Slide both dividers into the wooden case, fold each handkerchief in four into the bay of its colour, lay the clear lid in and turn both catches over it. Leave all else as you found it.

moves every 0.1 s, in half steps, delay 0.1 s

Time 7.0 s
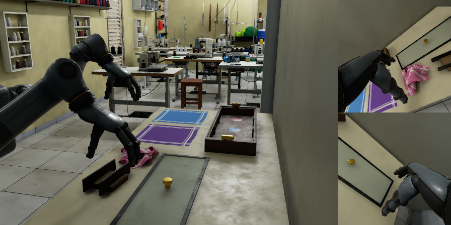C516 R462579434500600500598500478096t517487622i529606624m506607625r482607621e379571382 L452565552500600500402501521096t517513622i529394623m506393625r482393621e379568616

hold
E491507
E470521
E448536
E441541
E456531
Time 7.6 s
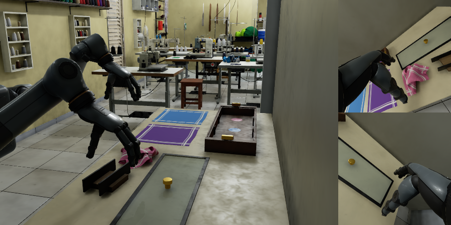C516 R462579434500600500598500478096t517487622i529606624m506607625r482607621e379571382 L452565552500600500402501521096t517513622i529394623m506393625r482393621e379568616

hold
hold
hold
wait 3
B500500501
B496500510
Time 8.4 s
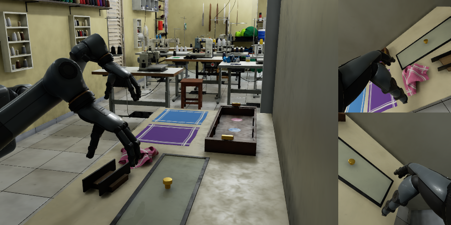C516 R462579434500600500598500478096t517487622i529606624m506607625r482607621e379571382 L452565552500600500402501521096t517513622i529394623m506393625r482393621e379568616

B490500527
L497498503 B484499545
R495496507 L493498507 B480499556
B479499556
B483499545
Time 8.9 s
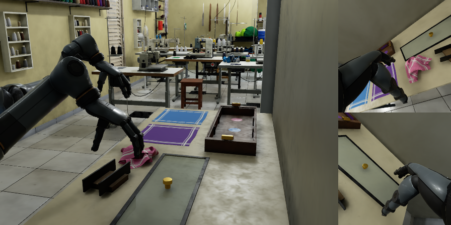C516 R462579458500600500600500494096t517487622i529606624m506607625r482607621e388571394 L433565574501600500400501505096t517513622i529394623m506393625r482393621e351568624

B490500527
L506500494
R506504494 L508502494
hold
hold
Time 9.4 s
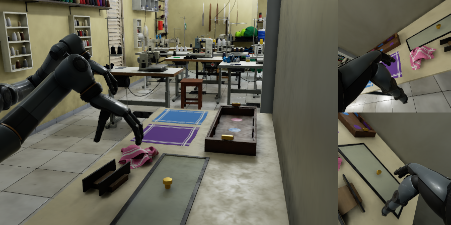C516 R461579465500600500600500499096t517487622i529606624m506607625r482607621e390571397 L428566579500600500400500501096t517513622i529394623m506393625r482393621e343568626

R496496502
hold
hold
hold
hold
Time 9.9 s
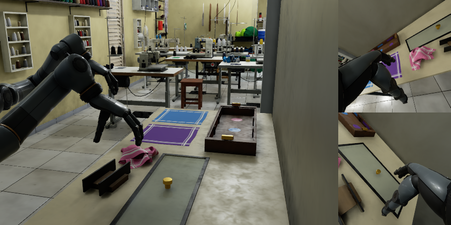C516 R461579464500600500600500498096t517487622i529606624m506607625r482607621e390571397 L428565579500600500400500501096t517513622i529394623m506393625r482393621e343568626

R490506512496502500500t500501501i500499501m500498500r500498500 L510508490504506500500t500499500i500501500m500502500r500502500
R480514528494506500500t500507502i499493501m500493500r501493500 L522516476506514498500t500493502i499507501m500507500r501507500
R473520542490510502500t500511501i499489501m500488500r501488500 L535524463510520496500t500489502i499512501m500512500r501512500
R465524555488512502500t500514501i499486500m500488500r501489500e525486532 L543530455512524496500t500486501i499514501m500512500r501512500
R461528559486512502500t500513500i499488500m500488500r501488500e525470532 L545532453512526496500t500487500i499512500m500512500r501512500
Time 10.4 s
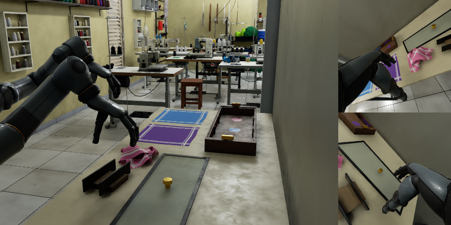C516 R456582472499600494600501493084t517496624i528596625m506598625r483597621e394570403 L433570573502600506401501512084t517504624i528404625m506402625r483403621e345559625

R461526557486512502500t500512500i499488500m500488500r501488500e525458534 L545532453512526494500t500490500i499512500m500512500r501512500e538474489
R461528557486512502500t500513500i499487500m500488500r501488500e525454540 L545534451512528494500t500489500i499511500m500512500r501512500e562526491
R459530559486512502500t500513500i499488500m500488500r501488500e525452548 L551536445512530496500t500487500i499512500m500512500r501512500
R461530559486512502500t500511500i499488500m500488500r501488500e525452558 L551536445514530496500t500489500i499512500m500512500r501512500
R461532561486512502500t500509500i500495500m500488500r501489500e523450564 L547536445514530494500t500491500i499507500m500512500r501511500
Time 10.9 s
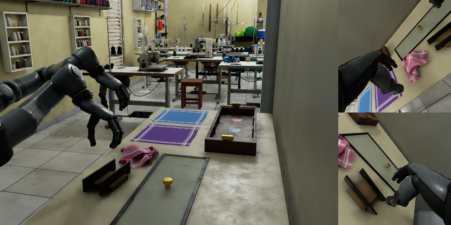C516 R444591489495598480598501480042t517518624i526574625m506577625r485577621e401557415 L448580559509598518408501540043t517484624i526425625m506423625r485424621e362563621

R467542559486512502500t500507500i500495500m500495500r500495500e521456572 L543534449514528494500t500492500i499506500m500505500r500505500
R477550552488510502500t500502500i500497500m500496500r500496500e517466574 L541530453512526496500t500497500m500504500r500504500
R497552534492506502500i500499500m500499500e509474550 L528520470508516496500t500496500
R514546512t500508498i500495499m500495499e502482526 Lt500496499i500504499m500503499
R514528502t500501500i500499500m500499500e500490508 Lt500498500i500500499m500501500
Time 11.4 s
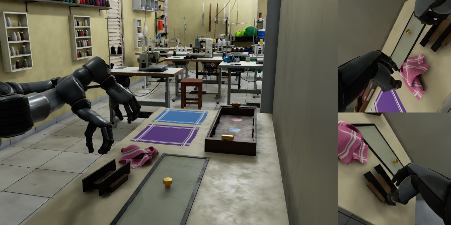C516 R441604499492595471596500472029t517524623i526569624m506569625r485569621e405549430 L457586550516595525417500556028t517476624i525432625m506431624r485431621e373569615

Rt500508498i500495499m500498499e500498502 Li500499500
Rt500498501i500501501m500501501
Rm500501500
R500502500
R500516498i500501500e498490500
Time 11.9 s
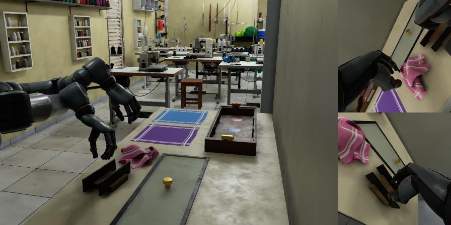C516 R442605499492596471596500473027t517525624i525568625m506569624r485569621e405548430 L457586550517595525417500556028t517475624i526431625m506431625r485431621e373569615

R500534496e498486502
R502540496e500496502
R502538498
R500534498
R500532500
